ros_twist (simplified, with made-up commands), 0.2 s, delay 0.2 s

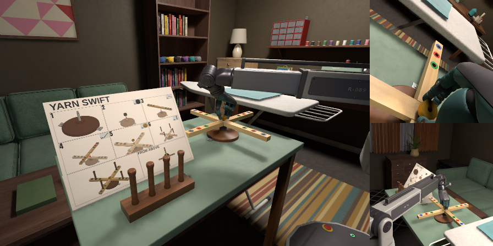R 640 234 102, 0 0 -100, -15 -99 0, 22, tips 17 29 122, 24 66 123, 7 67 123, -8 29 64, -17 31 56. Base. Camera 68 926 400, 73 -58 -36, -62 -79 0

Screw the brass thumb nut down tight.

twist: {linear: {x: 0.000, y: 0.000, z: 0.000}, angular: {x: 0.00, y: 0.00, z: 0.00}}
gripper: {position: 0.027}
thumb: {thumb_x: 0.002, thumb_y: -0.012, thumb_z: 0.001}
index: {index_x: 0.002, index_y: 0.015, index_z: 0.001}
middle: {middle_x: 0.000, middle_y: 0.015, middle_z: 0.001}
ring: {ring_x: 0.000, ring_y: 0.000, ring_z: -0.008}
little: {little_x: 0.000, little_y: 0.000, little_z: 0.000}
cmd_vel: {linear: {x: 0.000, y: 0.000}, angular: {z: 0.00}}
